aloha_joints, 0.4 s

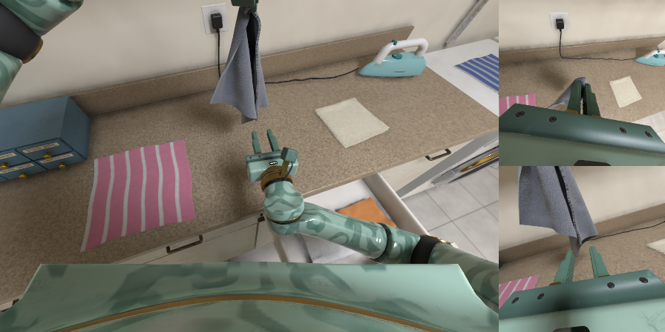R joints 23 24 -69 119 -31 -78 98, 443 -33 1066, 98 18 -5, 18 -98 -1, 29. L joints 101 13 -71 100 100 -125 118, 520 1 1322, 70 -6 -71, -8 -100 0, 6. Torso joints 438. Base. Head 0 58. Camera 105 0 1461, 53 0 -85, 0 -100 0
[1.756, 0.221, -1.231, 1.743, 1.740, -2.189, 2.051, 0.05, 0.405, 0.422, -1.212, 2.073, -0.550, -1.360, 1.714, 0.27, 0.438, 0.000, 0.000, 0.000, -0.001, 1.013]

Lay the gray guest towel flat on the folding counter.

[1.756, 0.221, -1.230, 1.743, 1.739, -2.189, 2.050, 0.07, 0.440, 0.458, -1.239, 2.011, -0.663, -1.256, 1.802, 0.25, 0.438, 0.000, 0.000, 0.000, -0.001, 1.013]
